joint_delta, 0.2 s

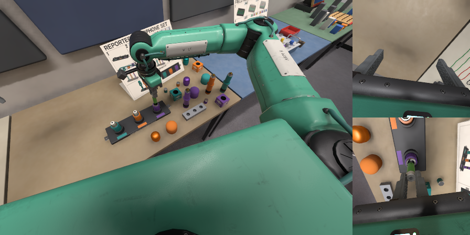R joints 91 24 -90 109 -89 91 -25, 502 -29 154, 0 -1 -100, 94 34 0, 16. L joints 99 80 -75 113 -78 112 -107, 448 460 298, -1 0 -100, -60 80 1, 110. Torso joints 593. Base. Camera 119 -18 567, 48 -15 -86, -30 -95 0

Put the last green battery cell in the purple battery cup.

R488501491502484489501492 B500500500
